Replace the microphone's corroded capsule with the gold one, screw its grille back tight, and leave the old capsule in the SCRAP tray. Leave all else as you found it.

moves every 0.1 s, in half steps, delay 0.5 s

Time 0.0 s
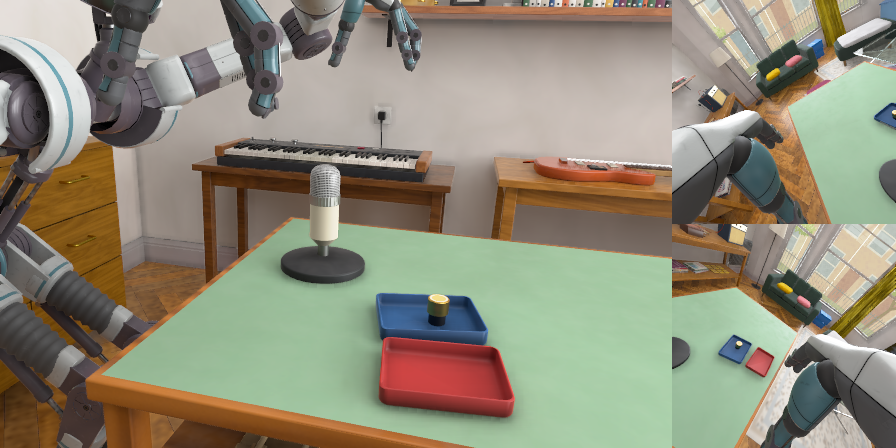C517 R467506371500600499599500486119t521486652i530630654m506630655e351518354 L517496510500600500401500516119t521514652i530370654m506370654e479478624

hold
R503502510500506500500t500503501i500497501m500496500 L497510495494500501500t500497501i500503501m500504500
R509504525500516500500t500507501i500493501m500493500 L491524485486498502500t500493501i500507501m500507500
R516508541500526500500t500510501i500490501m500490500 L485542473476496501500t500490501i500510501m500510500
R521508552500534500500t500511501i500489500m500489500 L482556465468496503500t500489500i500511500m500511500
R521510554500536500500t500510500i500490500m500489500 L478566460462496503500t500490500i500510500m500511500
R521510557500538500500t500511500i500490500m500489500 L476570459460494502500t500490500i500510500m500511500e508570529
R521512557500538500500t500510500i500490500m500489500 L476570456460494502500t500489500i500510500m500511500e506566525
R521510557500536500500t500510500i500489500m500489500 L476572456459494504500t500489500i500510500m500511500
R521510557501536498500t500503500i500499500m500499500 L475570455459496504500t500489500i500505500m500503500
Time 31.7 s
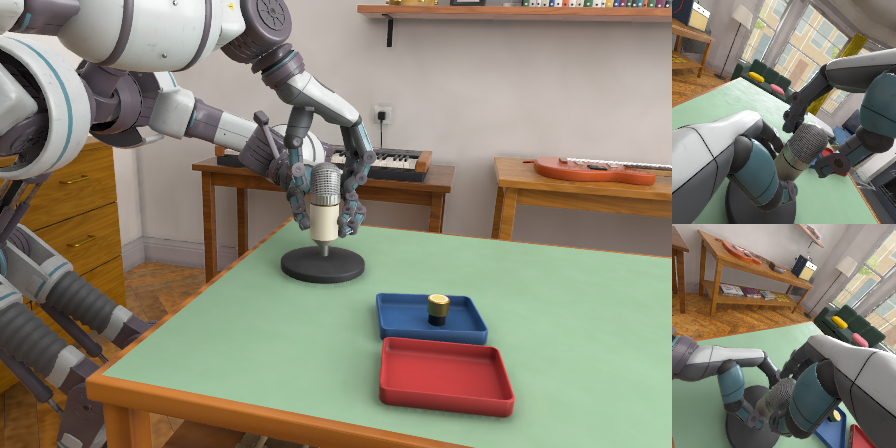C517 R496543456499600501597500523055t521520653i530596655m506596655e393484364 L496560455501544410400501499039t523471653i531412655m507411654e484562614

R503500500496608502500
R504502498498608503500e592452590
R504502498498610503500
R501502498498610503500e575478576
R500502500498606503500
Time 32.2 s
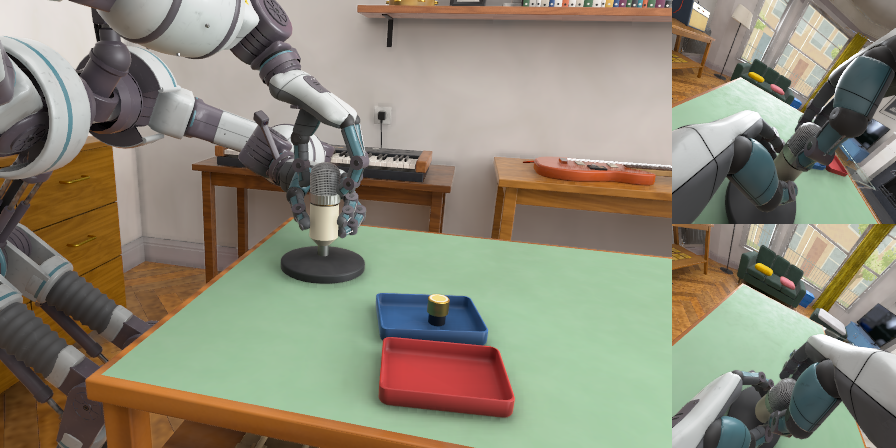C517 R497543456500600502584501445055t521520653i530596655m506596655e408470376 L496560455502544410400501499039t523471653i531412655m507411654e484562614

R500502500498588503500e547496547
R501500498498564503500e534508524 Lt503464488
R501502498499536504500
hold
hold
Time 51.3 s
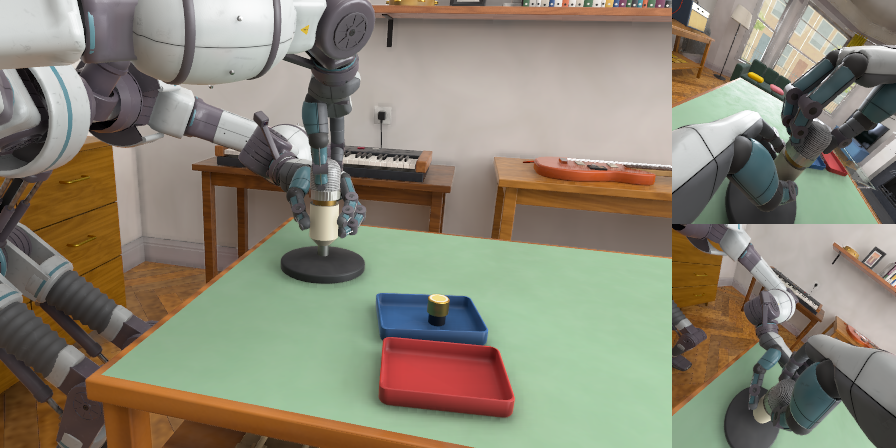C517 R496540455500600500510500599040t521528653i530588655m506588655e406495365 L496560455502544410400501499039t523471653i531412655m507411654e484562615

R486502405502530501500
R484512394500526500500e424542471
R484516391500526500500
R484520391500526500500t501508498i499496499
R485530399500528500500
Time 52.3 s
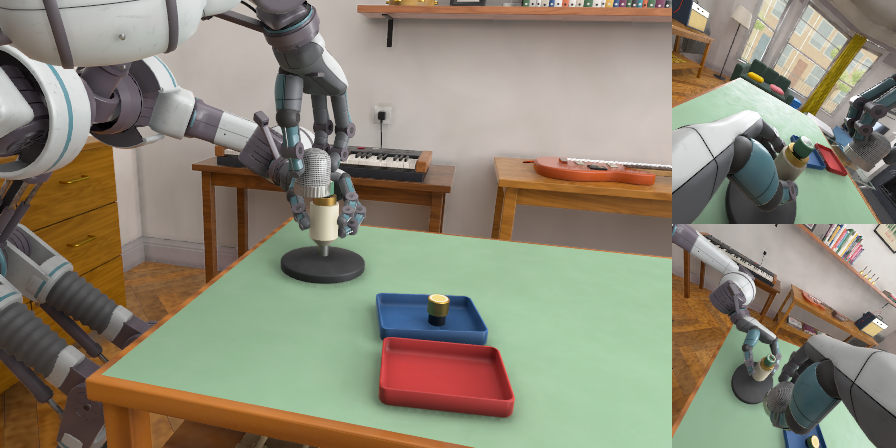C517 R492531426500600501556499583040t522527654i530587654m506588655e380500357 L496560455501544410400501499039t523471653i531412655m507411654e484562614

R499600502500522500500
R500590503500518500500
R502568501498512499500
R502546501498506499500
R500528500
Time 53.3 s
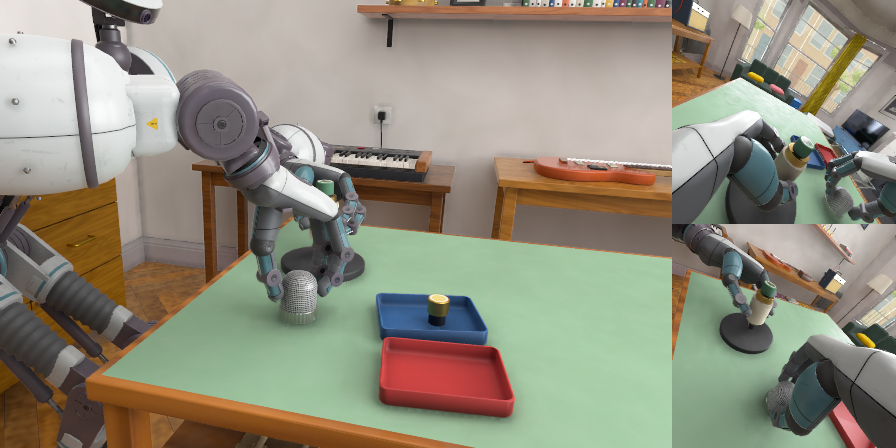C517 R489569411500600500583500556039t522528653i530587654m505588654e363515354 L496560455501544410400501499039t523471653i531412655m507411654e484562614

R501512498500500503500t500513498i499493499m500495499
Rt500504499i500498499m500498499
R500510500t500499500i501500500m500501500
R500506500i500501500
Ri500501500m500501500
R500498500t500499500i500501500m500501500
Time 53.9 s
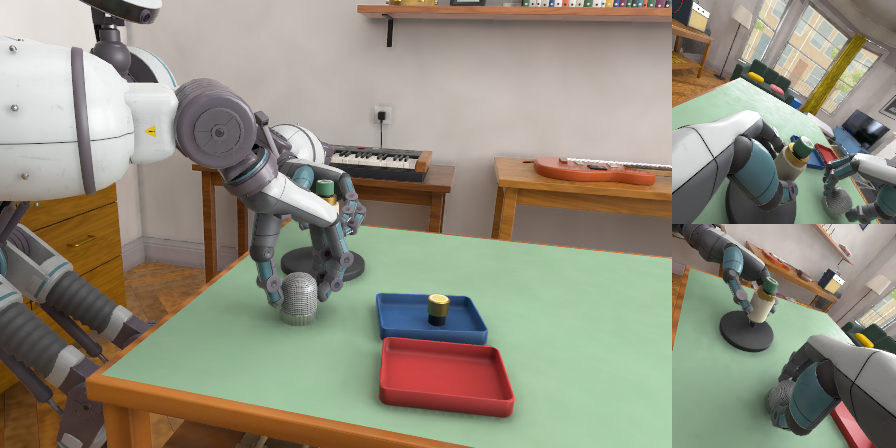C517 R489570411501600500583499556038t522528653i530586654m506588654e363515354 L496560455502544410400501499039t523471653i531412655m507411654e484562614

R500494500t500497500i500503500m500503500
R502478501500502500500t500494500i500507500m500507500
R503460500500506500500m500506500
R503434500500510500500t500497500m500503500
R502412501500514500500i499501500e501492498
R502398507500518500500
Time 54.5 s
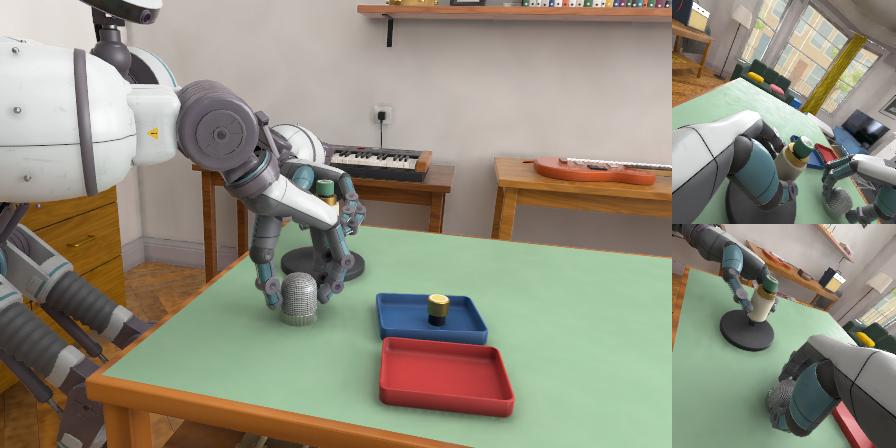C517 R489571411500600500583500556043t522526653i530588654m505589654e363515354 L496560455501544410400501499039t523471653i531412655m507411654e484562614

R502398517500522500500
R508406539500524500500
R512422563500528500500
R517448582500530500500
R518468593500530500500e563450514
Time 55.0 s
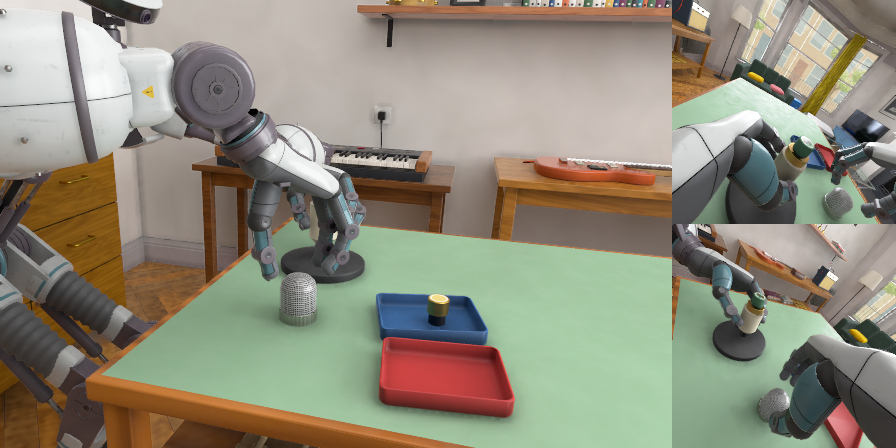C517 R490558411500600500587500550054t521520653i530595654m505595654e363514354 L496560455501544410400501499039t523471653i531412655m507411654e484562614

R518484598500528500500
R518492600500528500500 Lt499465488
R518494600500528500500
R518496598500526500500e582438534
R515508581500522500500e572458528
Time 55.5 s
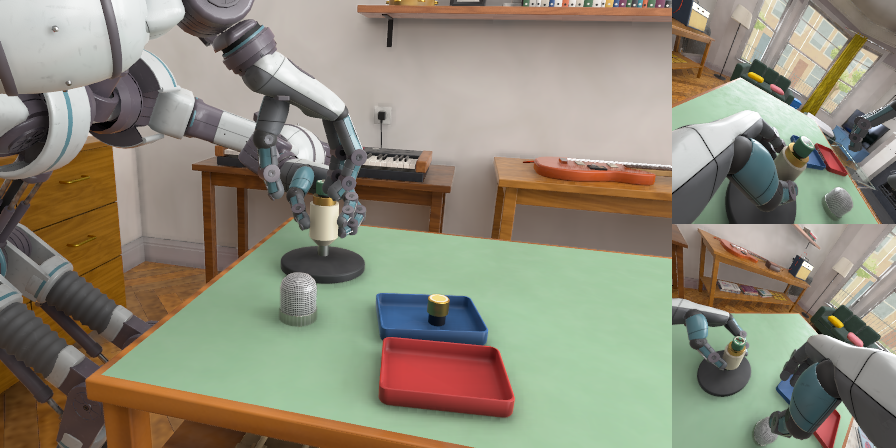C517 R491536422500600500596500529054t521520653i530595654m505595654e370504355 L496560455502544410400501499039t523471653i531412655m507411654e484562614

R512526560501516498500e557476524
R507538531503510500500e532490515
R501538511e512502504
R500536500500500500500e504512498
R501530498
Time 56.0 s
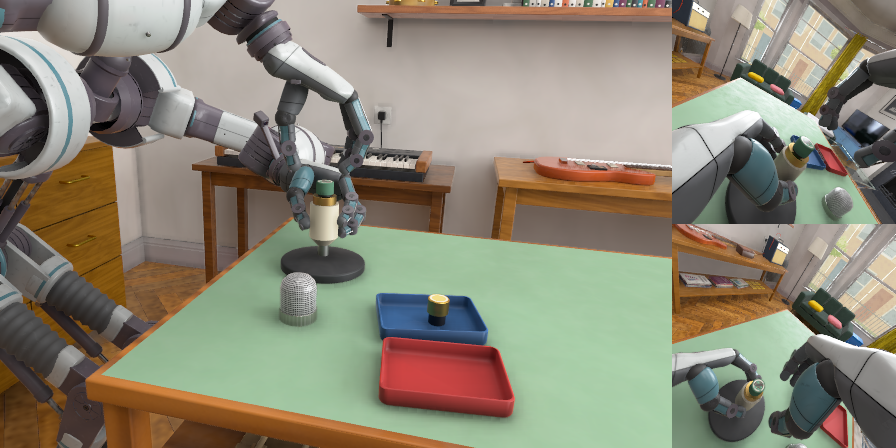C517 R495533447500600500600500505054t521520653i530595654m505595654e389489362 L496560455502544410400501499039t523471653i531412655m507411654e484562614

R501520498
hold
hold
hold
hold
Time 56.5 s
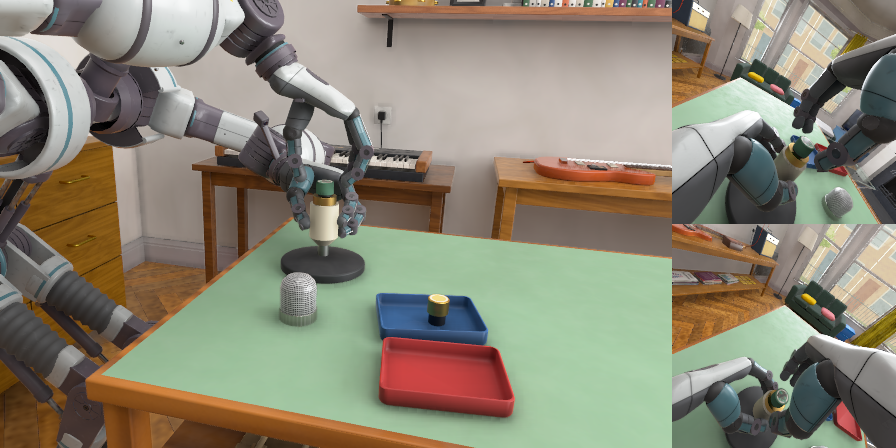C517 R496541456500600500600500497054t521520653i530595654m505595654e397487365 L496560455502544410400501499039t523471653i531412655m507411654e484562614

hold
R503502500
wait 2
R502502501
hold
Rt500502500i500499500m500498500
Rt500506500i500495500m500495500
Rt500509500i500492500m500492500
Rt500511500i500490500m500490500
Rt500511500i500489500m500489500
Rt500510500i500489500m500488500
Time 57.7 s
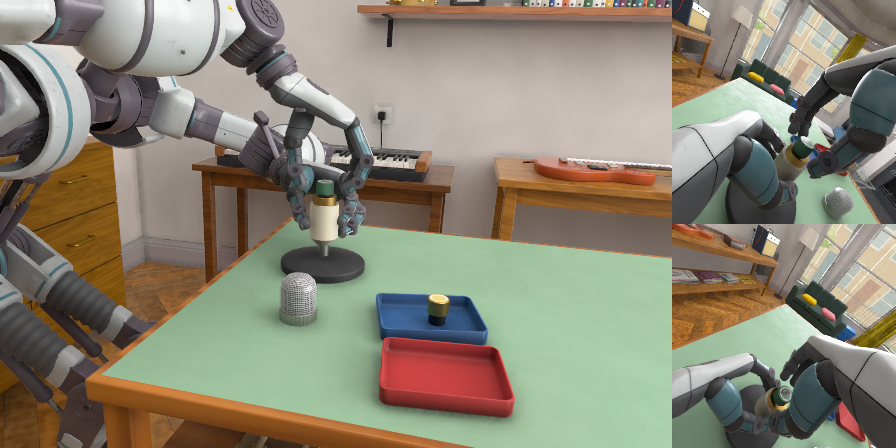C517 R497544456500600500600500497054t521520653i530595654m505595654e398488364 L496560455502544410400501499039t523471653i531412655m507411654e484562614

Rt500509500i500496500m500495500
Rt500502500i500496500m500495500
Rt500504498i500496499m500499499
Rt502517494i500487496m501494497
R502502501t503529489i500480493m501491496
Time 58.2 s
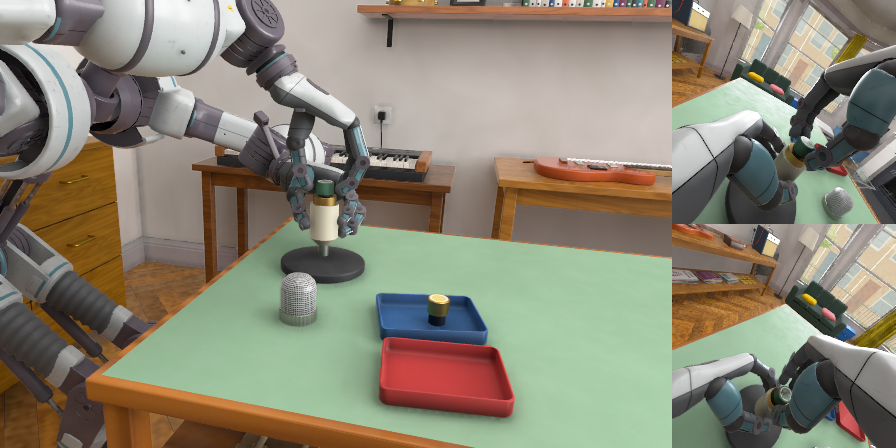C517 R497544456500600500600500497032t522532653i530584654m505584654e398488364 L496560455502544410400501499039t523471653i531412655m507411654e484562614

hold
Rt503529490i499479493m500491497
R502500501
Rt503527491i499480493
Rt503525491i499482493m501492497
Rt503522492i499484494m501493497
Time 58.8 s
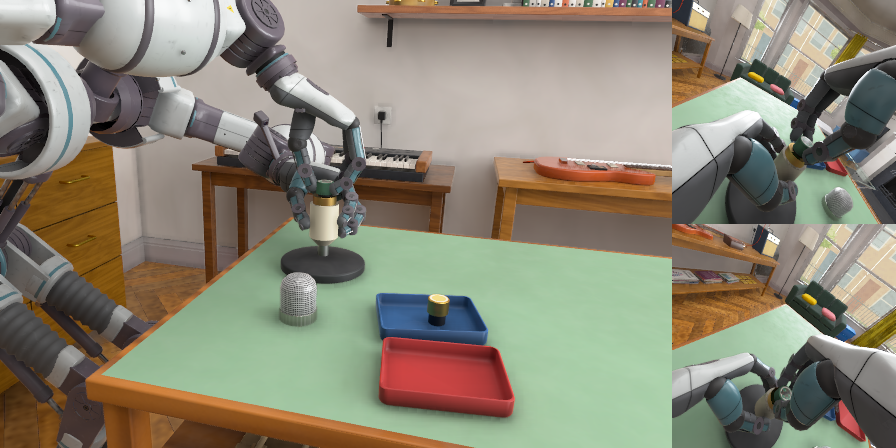C517 R497544456500600500600500497018t522538652i530578654m506576653e398488365 L496560455501544410400501499039t523471653i531412655m507411654e484562614

Rt503520494i499486495m501494498
Rt503519495
Rt503518495i499487496
Rt502512497i499491497m500496499
Rt502511497m500497499
Ri499492497
R500494500t503511497
R500488500
R502480501t503514496i499489497m501495498
R502476501t502517495i499486496m501494498
R502468501t502520493i499485495m501494497
R500460500t502520494
R501462498t502519494
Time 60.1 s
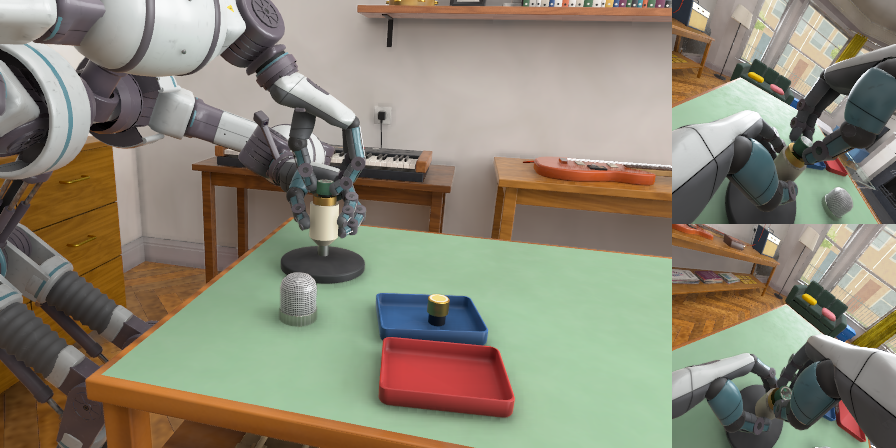C517 R496544456500600500600500497019t521538653i530578654m505576654e398487365 L496560455501544410400501499039t523471653i531412655m507411654e484562614

R503472500
hold
hold
R500502500
hold
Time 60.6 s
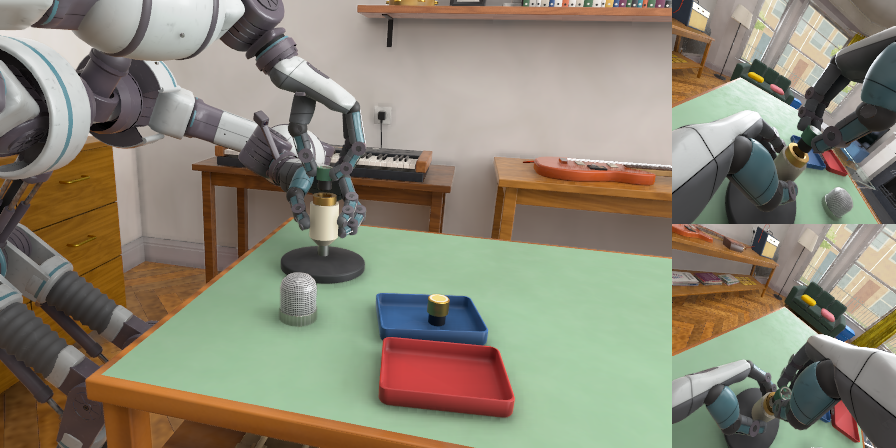C517 R496537456500600500600500497018t523538653i529577654m506575654e397485365 L496560455502544410400501499039t523471653i531412655m507411654e484562614

R502502497t501520494 Lt498473492i499521495m500511497
R508502483500504500500 L500510500t499491498i500507499m500504499
R514506465500506500500e490518490 L500508500t500501500i500499500m500499500
R522508439500510500500e481524485 L498506499
R531512418500512500500e475528483 L498502499i499499500
R535512403500514500500e474528485 L500498500t499500500m500499500
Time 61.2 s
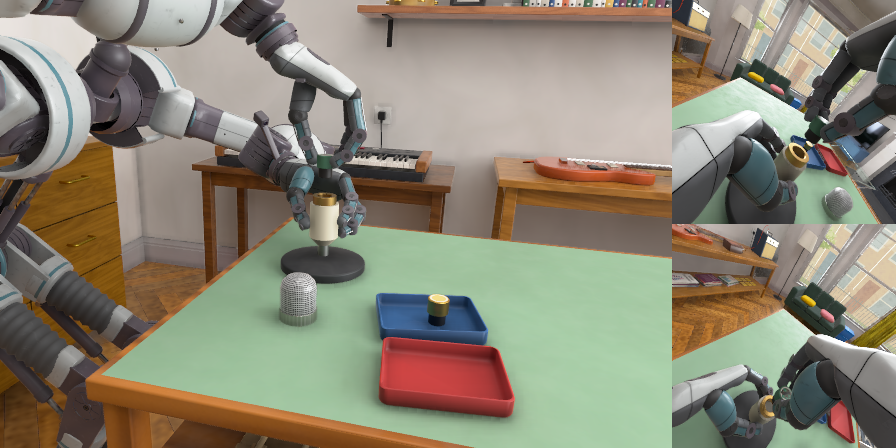C517 R496533456500600500600500497018t523538653i529577654m506575654e397483366 L496560455502544410400501499039t523471653i531412655m507411654e484562614

R538514400500516500500e477530484 L500494503t499503500i500498500m500498500
R537514397500516500500 L499486514503502500500t499508500i500494500m500493500
R538514400500516500500 L499476530507506498500t499511500i500490499m499490500e502458537
R538512400498516499500 L502464550512510494500t499508500i499493499m499493500e500438556
R538514400498516499500 L504456559515514491500m499498500e496420570
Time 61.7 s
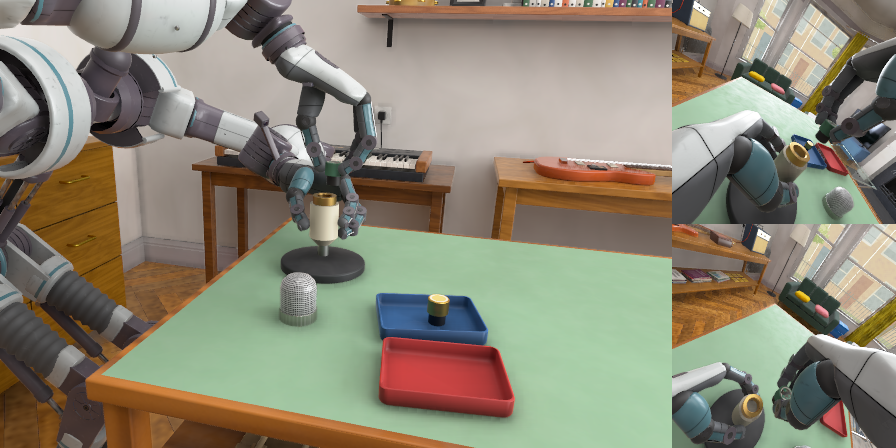C517 R501535445500600500600500491018t522538653i529577654m506576654e394487363 L496560455501544410400500499044t523473653i531409655m507408655e484562614

R536520402498516499500 L516454554520516490500i499500500
R536524402498516499500 L532456537526520490500
R536532406498514499500 L545462515528524487500
R534540408498512499500 L554470499528524487500e510402503
R532546413498512499500 L557478486530524488500e515406484
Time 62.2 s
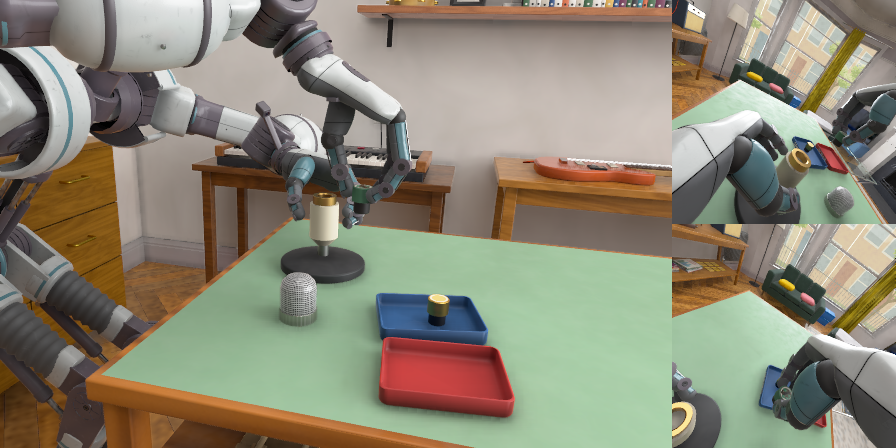C517 R511538419500600501597500477018t522538653i529577654m506576654e389493360 L496556460499548412400502502062t522483653i530401654m506399655e484555620

R531550418498512499500 L557478479528522487500e517412472
R529554424498510499500 L553482471528522487500
R525554433498508499500 L551488461528522487500
R521542450498506499500 L546494447530524485500
R513530467e508516499 L543502435530522485500
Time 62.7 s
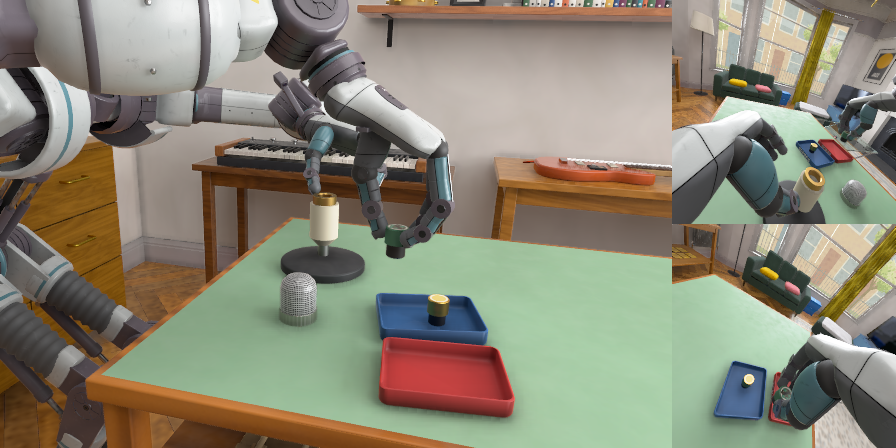C517 R520545395500600501594500465018t522538653i529577654m506576654e388497359 L504547469491566425403510521063t521484653i530401654m506400655e485531630

R507514485e506510499 L536508422527520485500
L531512412525520487500
L524518407525520487500e517468381
L523518406523518487500e511470379
L521520405523518487500
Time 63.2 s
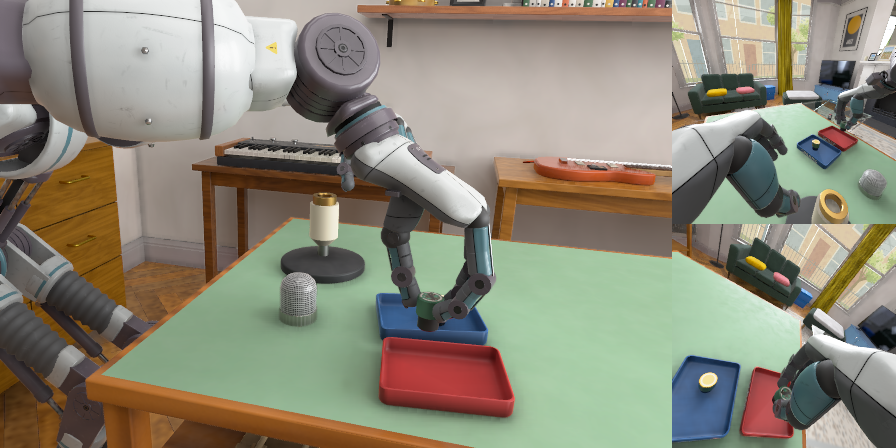C517 R527557377500600500590501457018t522538653i529577654m506576654e390500359 L517544461487584447411513543063t521484653i530401654m506400655e490513617

L521518405523518487500
Rt500519494i500485495m501495499 L521520405521518486500
L523520406521516486500e486494375
L522522408520516488500e480494370
L519518411520516488500e476516375
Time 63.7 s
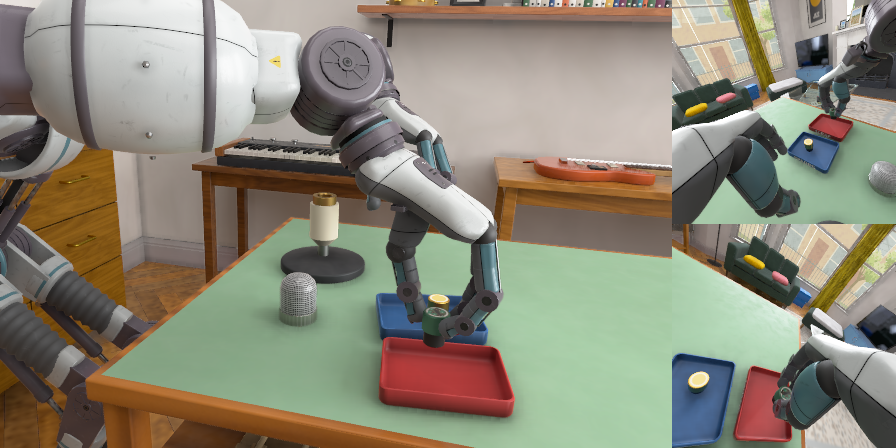C517 R528559375500600500590500457018t522538653i529577654m506576654e391501359 L525548440489595470422510562063t521484653i530401654m506400655e495503588

Rt501516495i499488496m500495498 L516518428516514490500e480536396
Rt501511497i499491497m500496498 L513514451512508491500e483528428
L507506478507504495500e489510466
Rm500497499 L502500494
Rt501513497
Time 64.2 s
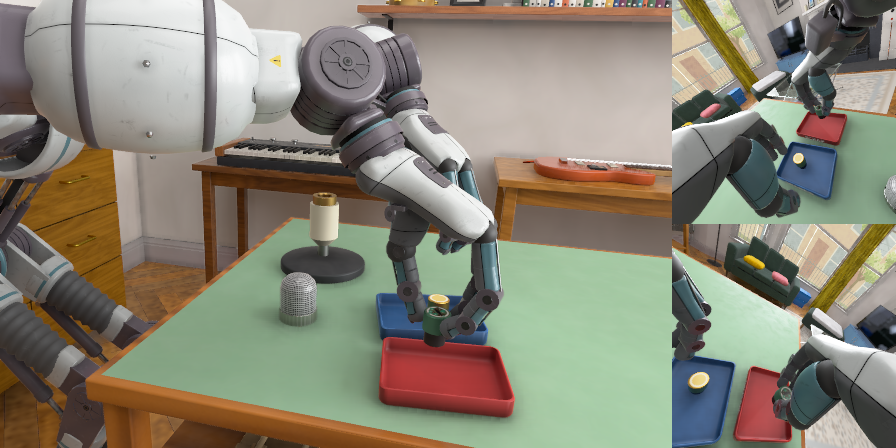C517 R528559375500600500590500457018t521538652i530577654m506576655e391501359 L531554415496600493435503576063t521484653i530401654m506400655e492503549

hold
hold
hold
L501500498
R497500500
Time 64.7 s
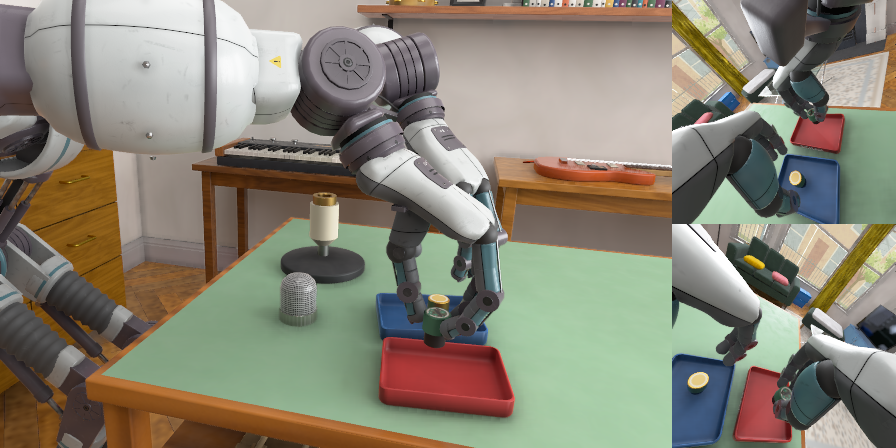C517 R528559375500600500590500457018t521538653i530577654m506576654e391501359 L533556406500600501440499580063t521484653i530401654m506400655e489506539

R498500499
Rt501511497
hold
hold
R500512500 L501514498t500496500i500503500m500504500
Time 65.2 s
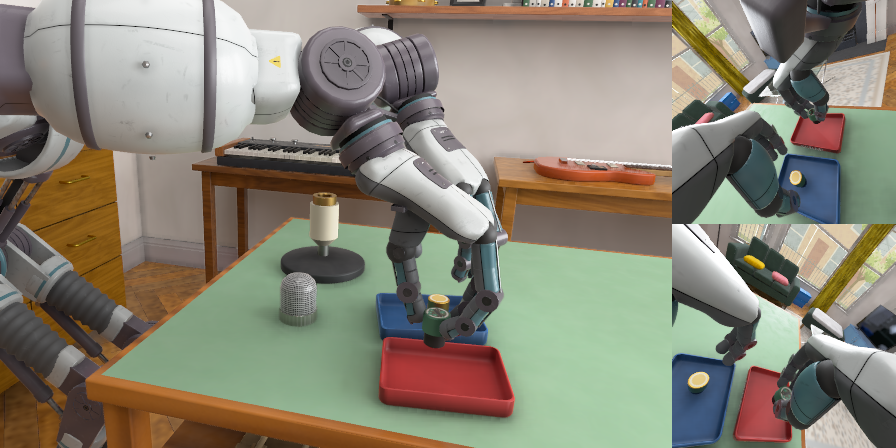C517 R528559375500600500590500457019t521538653i530577654m505576654e391501359 L534556406500600500440500580063t521484653i530401654m506400655e489506539

R500526500 L502528497t500495500i500505500m500505500
R500540500 L502542494t500495500m500505500
R500544500 L502546494t500496500i500505500m500505500
R500538500 L502542497t500496500i500505500m500505500
R500526500 L501532498e500514503
R499518502 L500524500t500497500e500508503
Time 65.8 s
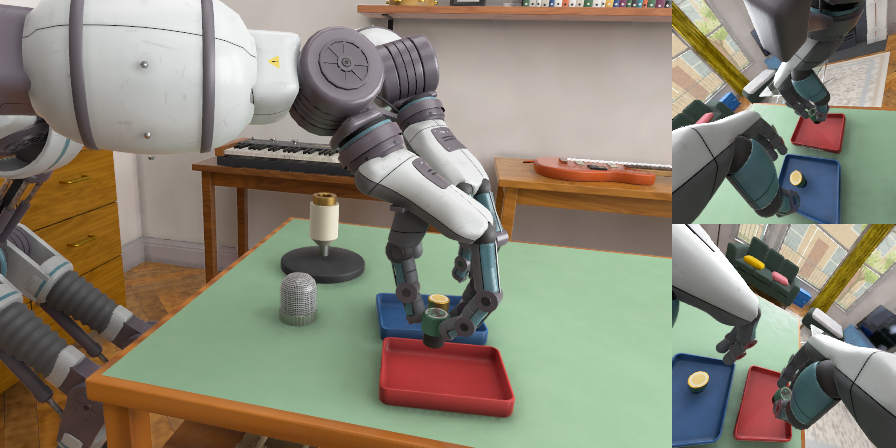C517 R528560374500600500590500457019t521538653i530577654m505576654e391501359 L534556406500600500440500580062t521483653i530401654m506401655e489507539

R499516502 L497520500t500496500i500503500m500502500e501506498
R500510500 Lt500501500i501500500m500501500
R500506500 L500506500t500499500i500501500
Rt502514496i500490497m501496498 Li500499500m500499500
Rt503517495i500488496m501495498
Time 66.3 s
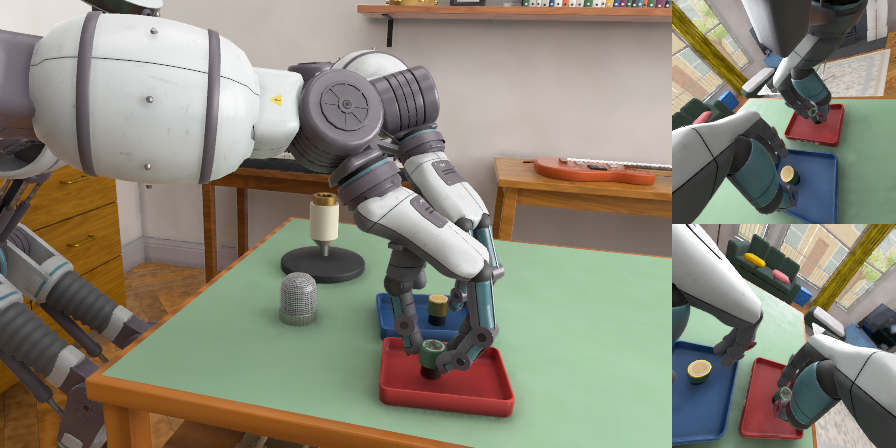C517 R528569374500600500590500457019t521538653i530577654m505576654e391503359 L535567405500600500439500580047t522477653i529409654m506409655e490512538

Rt502514496i500490497m501496498 Li500501500m500502500
Rt500504499i499497499m500499500 Lt500496500i500505500m500506500
R500504500t499499500i499500500m499500500 L500500500t500493500i500508500m500509500
Ri499501500m499501500 Lt500490500i500511500m500511500
Rt500499500i500501500m500501500 Lt499489500i500510500m500505500
Rt500499500i500501500m500502500 Lt499491500i500505500m500506500
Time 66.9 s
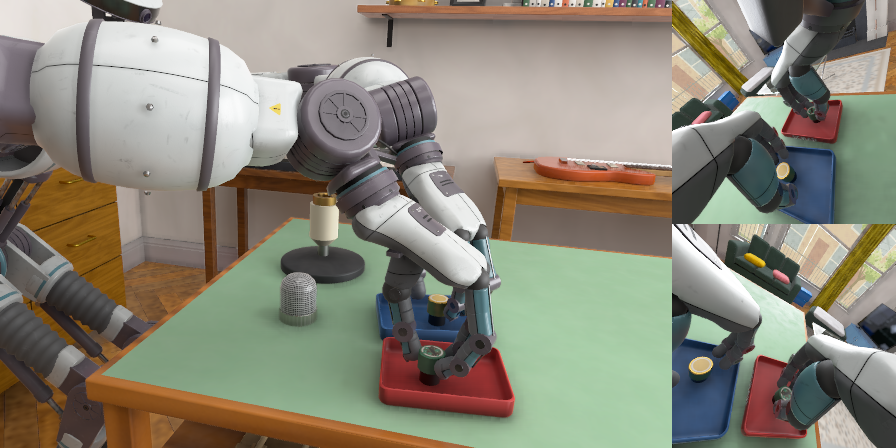C517 R528571375500600500590500457018t522538653i530577654m506576654e391504359 L534569405500600500440500580044t522475653i530410654m506410655e490513538

Rt500497500i500503500m500504500 Lt500501500i500501500
Rt500493500i500508500m500510500 Lt501492497i500507497m500504498
Rt500490500i500511500m500511500 L500500500t503482494i500514495m501507497
Rt500489500i500512500m501512500 Lt502480494
Rt500489500i500512500m501511500
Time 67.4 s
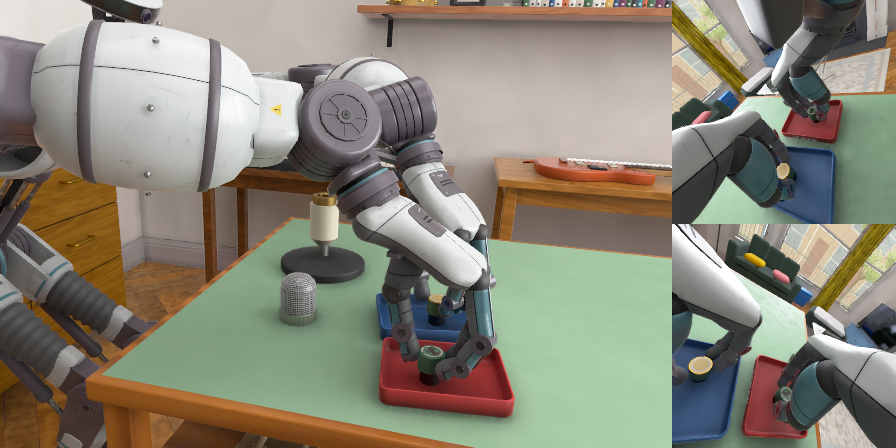C517 R528571375500600500590500457022t521535653i530579654m505578654e391504359 L534570405500600500440500580022t521464653i530422655m506421655e490513538

Ri500507500
Ri500504500 Lt502480494i499513496m500507497
Lt502481494
hold
R500498500 Lt502482495m500506498
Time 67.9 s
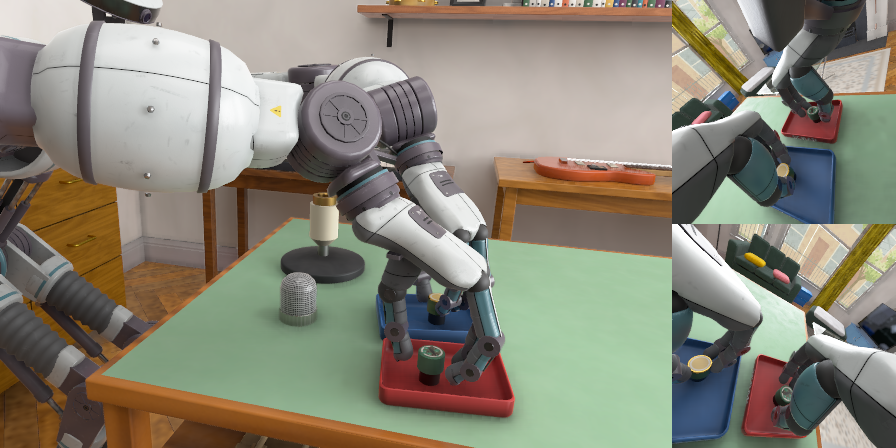C517 R528571375500600500590500457043t521526653i530590654m505589654e391504359 L534569405500600500440500580019t522463652i530424654m506423654e490513538

Li499512496
R500498500 L499500502t502483495
R500498500
hold
R500498500 Lt502484496i500511497
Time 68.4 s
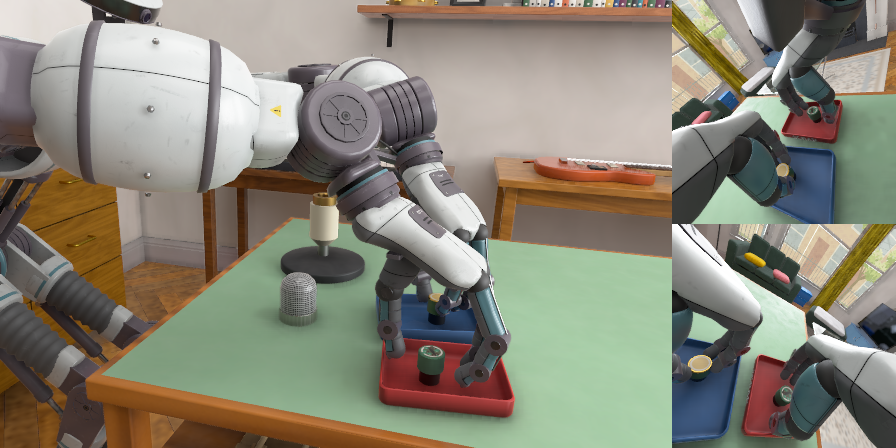C517 R528571375500600500590500457058t521519653i530597654m506597654e391504359 L534569405500600500440500580018t522462652i530424654m506423654e490513538

Lm501505498
R500496500
R500482500500496500500 Lt501485496
R500464500500492500500 L500496500
R499442502500486500500 L500480500t501486496i500510497
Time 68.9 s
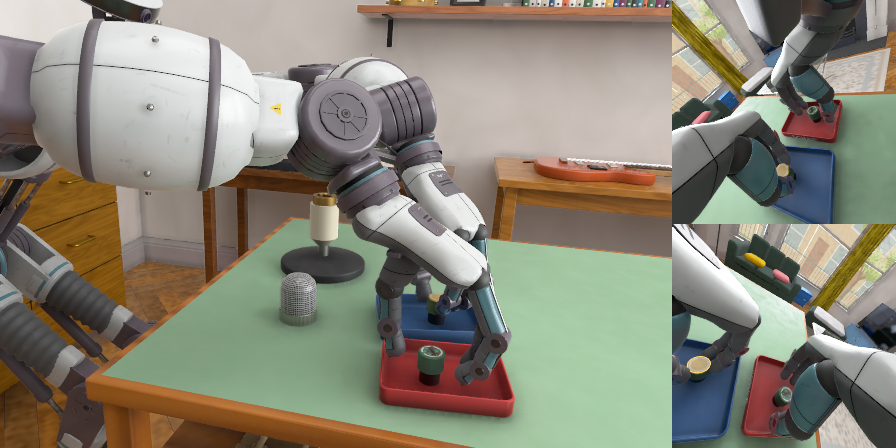C517 R528571375500600500590500457058t521519653i530597654m506597654e391504359 L534569405500600500440500580018t522462652i529424654m505424654e490513538

R493426505500480500500e484492498 L498462503i500509497m500504498
R478430521500472500500e472502493 L486438517t501487496
R460446538500468500500e462508490 L475422531500502500500
R441470556502466501500 L465408544t502486496i499510497m500505498
R430488570502464501500 L459408549t502482495i499512496m500506498e507446559
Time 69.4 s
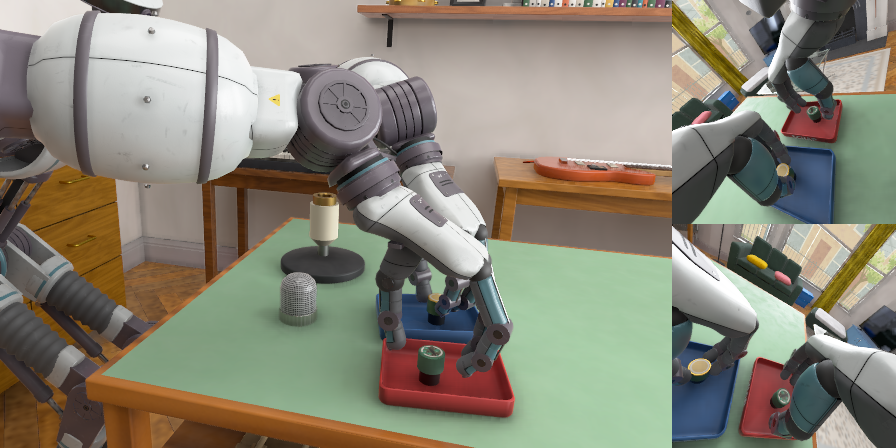C517 R528567375500600500591500459058t521519653i530597654m506597654e391503359 L534569405500600500440500580019t522463653i530424654m506424654e490513538

R424502575502464501500 L456414557500502500500t503478493i499514495m501507497e507444566
R424506575502464501500 L453422560500504503500t503477493i499515495
R423506572502464501500 L447438568500504503500i499516495m501508498
R425504573502464501500 L445452574e504466579
R429504571502466501500 L441470578502502501500e503470581
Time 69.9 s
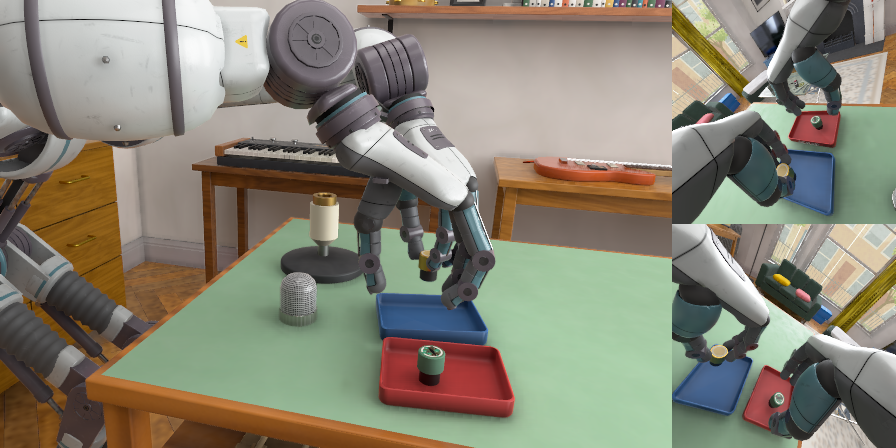C517 R521553381500600499598500482058t521519653i530597654m506597654e383503357 L530554411500600500440500580019t522463653i530424654m506424654e491505545

R435504563503468502500 L437482580502504501500t502479494i500514495m500507497e501478582
R452500549503476502500 L434492581t502481494i500513495m500506497e500486584
R467506533503484502500 L436502582t502483495i500512496e498492580
R485502516502492501500 L441504578502502504500t502484496i499511497m501505498e496494573
L446504572
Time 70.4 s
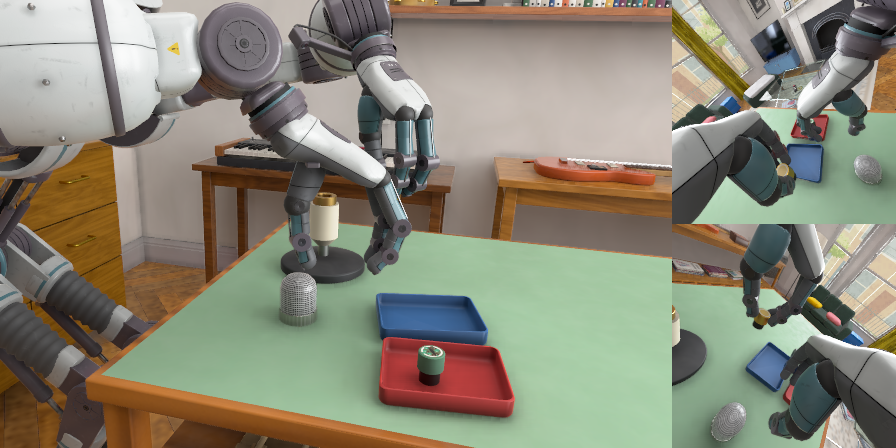C517 R501553400501600499599499514058t521519653i530597654m506597654e368510354 L517536427501600499442501581018t522462653i530424654m506424655e493493564

L461512550502502501500
L477520526502502501500t501485495i499510496
L491520508t501486496i499510497m500504498
Lt501491498i500506498m500503499
Lt501490498i500507498
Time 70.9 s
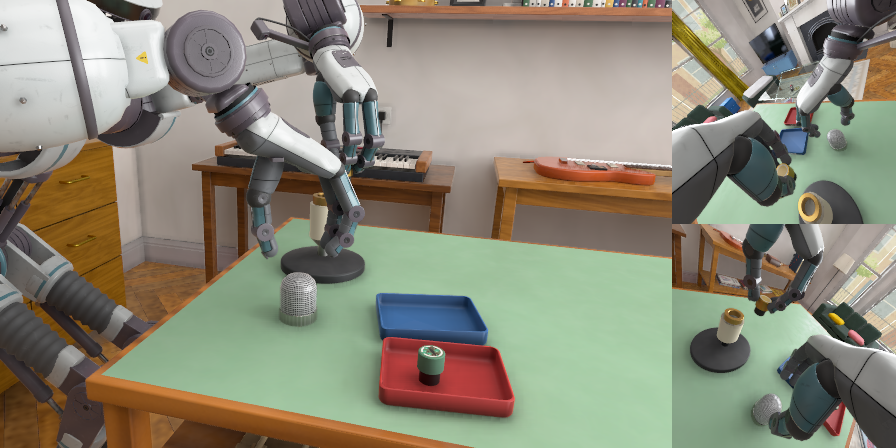C517 R490554411501600500595499532058t521519653i530597654m506597654e362514354 L501533447501600499444501583018t522463653i530424654m505424654e492489585

L499500502
Lt501489497
hold
hold
L501506496
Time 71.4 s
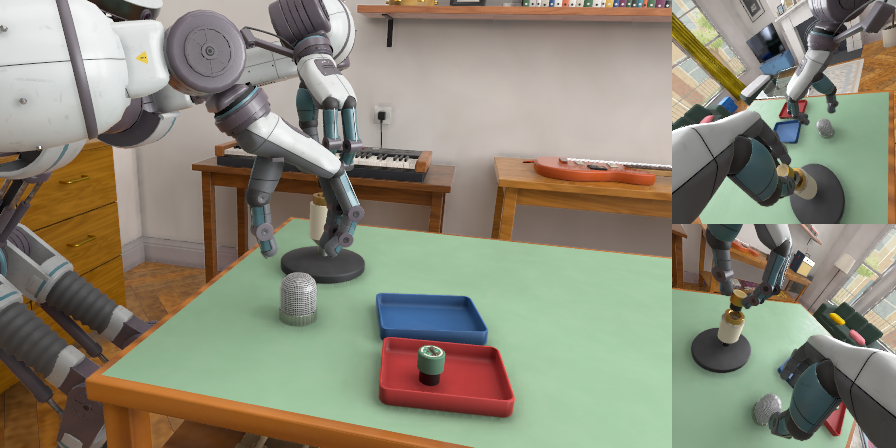C517 R490554410500600500595500532058t521519653i530597654m506597654e362513354 L496537454500600500445500583019t522463653i530424655m506424654e492491592

L501510496
L501514496500500497500
L501512498500498497500
L498512499500492500500
L500510500500482500500
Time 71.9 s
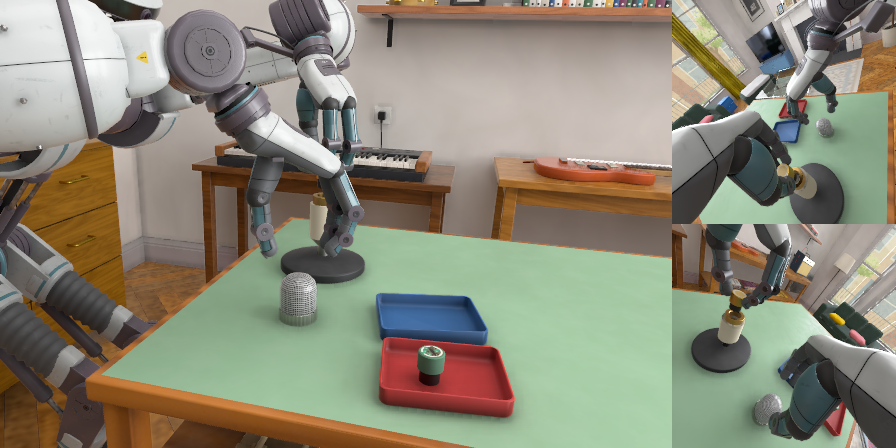C517 R490554411500600500595500532058t521519653i530597654m506597654e362513354 L496537454500600500445500583019t522463653i530424655m506424655e492491592

L500508500500474500500e496480489
L500506500500470500500
L500506500500474500500t501488497i499509497m500504498
L500506500501478498500t502486496i499510497m501505498
Lt502484496i499512496m501506498
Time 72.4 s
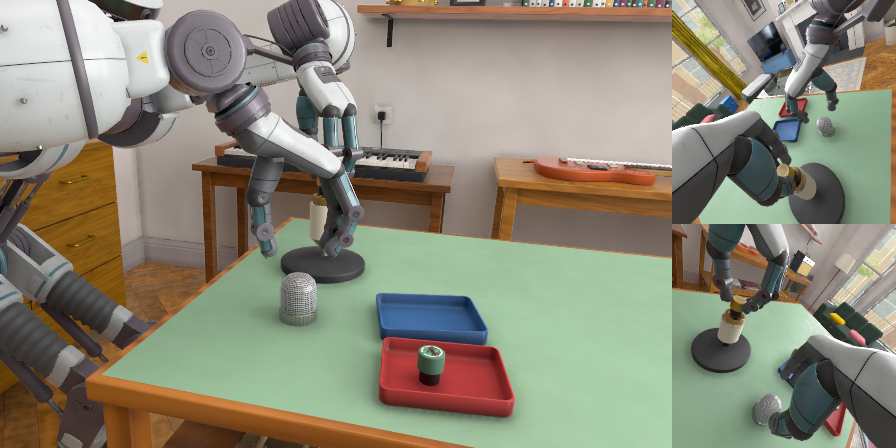C517 R490554411500600500595500532058t521519653i530597654m506597654e362513354 L496539454501600500443501582019t522463653i530424655m506424655e493492591

Lt502483495
hold
hold
L502512501
L502520501
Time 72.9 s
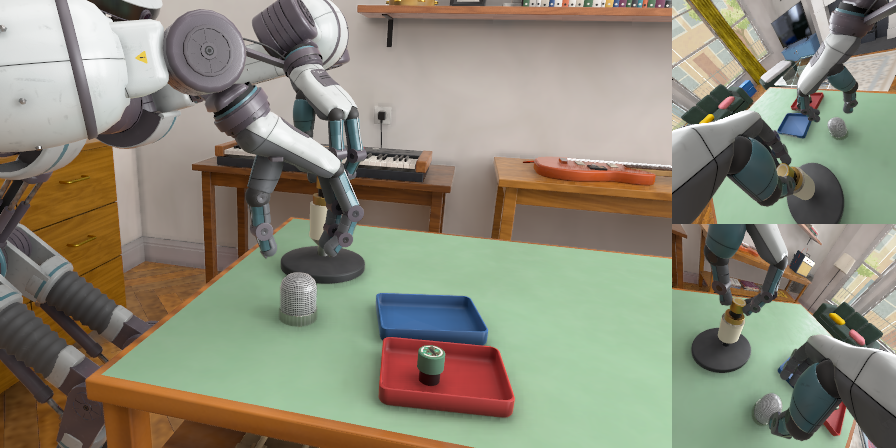C517 R490553411500600500595500532058t521519653i530597654m506597654e362514354 L496540453501600500426501568018t522463653i530424654m505424654e492488587

L502526501
L502526501
L502524501
L502522501
L502524501
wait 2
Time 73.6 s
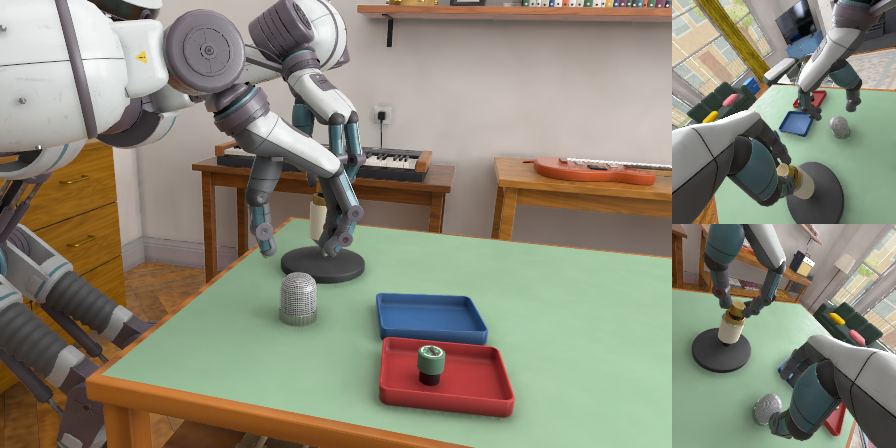C517 R490553411500600500595500532058t521519653i530597654m506597654e362514354 L496542453502600500425501566018t522463653i530424654m506424655e492489587

Lt502482495i499512496
hold
Lm500506498
hold
hold
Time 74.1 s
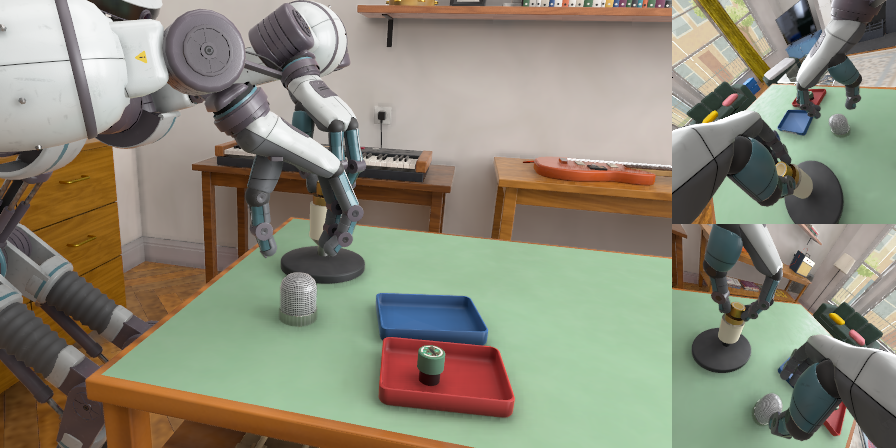C517 R490553411500600500595500532058t521519653i530597654m506597654e362514354 L496545453502600500425502566018t522463653i530424654m506424654e492490587

L502512501t501491498i500506498m500503499
L502510501t501500500i501500500m501500500
L503508500t500501500i500499500m500499500
L501504498
Lt499500500i499499500m500498501
L500500500t499500500i500499500m500497501
Lt500504500i500494500m500493501e498494499
L500498500499500502500t499509500i500489500m500486501
L500484503496498502500t499512500i500487500m500482500
L501468508492494504500t499512500i500488500m500485500
L501454518485490506500t500511500i500489500m500490500
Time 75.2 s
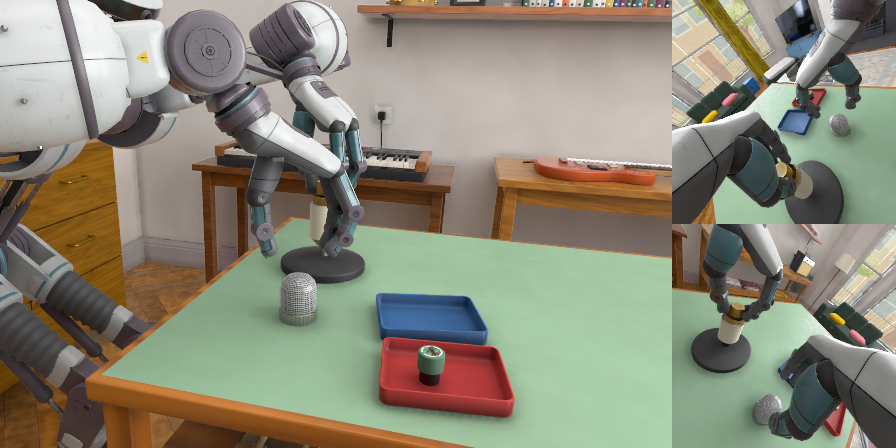C517 R490554411500600500595500532058t521519653i530597654m506597654e362514354 L496545453502600500425501566022t523466653i530422654m506424654e492490586

L502456527477486510500t500510500i500490500m500492500e496508558
L503472535471484511500t500506500m500495500e496522570
L503490538470482512500e496534573
L503506538470482512500e496544573
R500502500 L502512537470482512500
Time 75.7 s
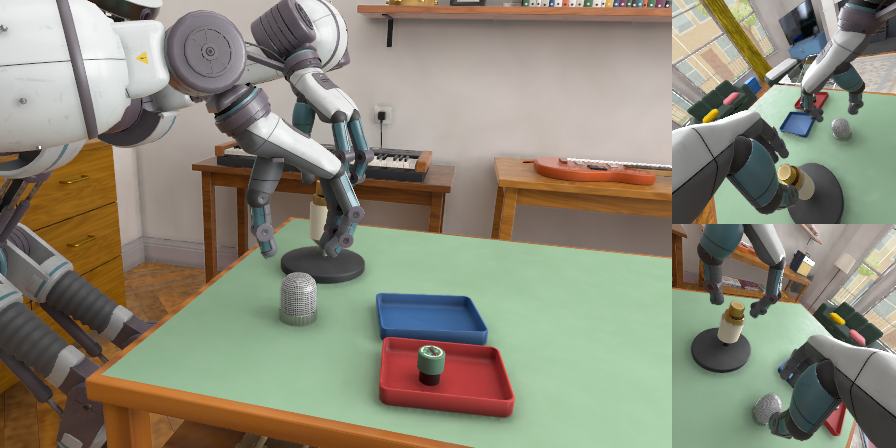C517 R490554410500600500595500532058t521519653i530597654m506597654e362513354 L496540454500600496423502564052t521478653i530407654m506405654e492489588

L502514537469482511500
L500516538469480511500
L502518537469480511500
L501518531470482512500
L501520528470482512500e485562552
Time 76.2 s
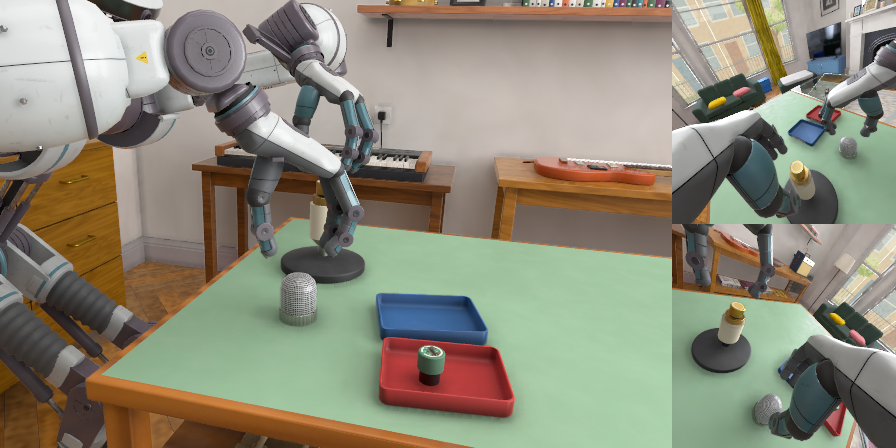C517 R490553411500600500595500532058t521519653i530597654m506597654e362513354 L496536462492595468413509549066t521485653i530399654m506399655e491498609

L500522523470482512500e485562549
L499524517469482511500e485568542
L499526512469482511500
L499530507470480512500
L500532500470480512500
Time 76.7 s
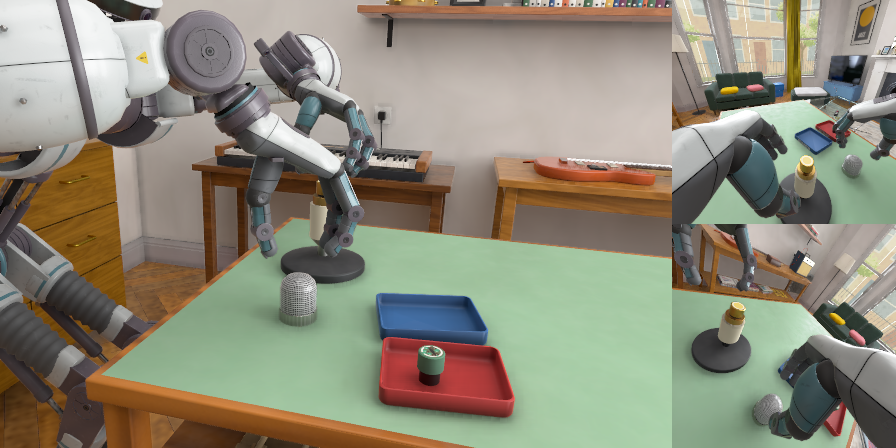C517 R490554411500600500595500532058t521519653i530597654m506597654e362513354 L496539469491583445406511532066t521485653i530399654m506399655e488511622

L501536493469482511500
L498538486469482511500e490592490
L498534483473484509500
L498528483478486508500
L499516489
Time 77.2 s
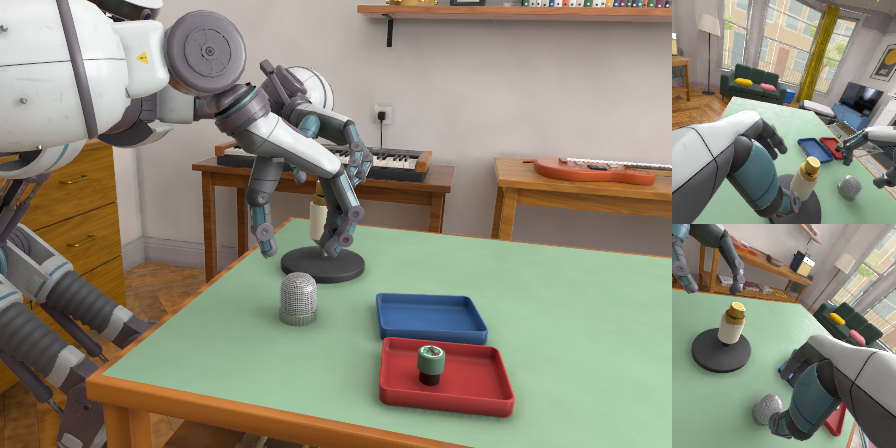C517 R490554411500600500595500532058t521519653i530597654m506597654e362513354 L496544472494564423401507514066t521485653i530399654m506399655e485529631

hold
L500500500498500499500
hold
hold
R500514500 L501508488t500498500i500502500m500502500
